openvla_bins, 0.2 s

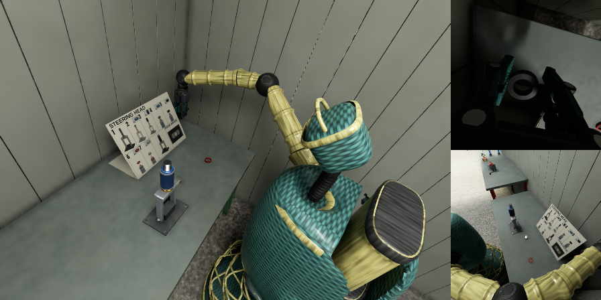R -286 -240 1381, -21 76 62, 86 44 -25, 47. Camera 887, 18 -74 -65

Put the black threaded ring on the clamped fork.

136 103 102 132 111 112 86
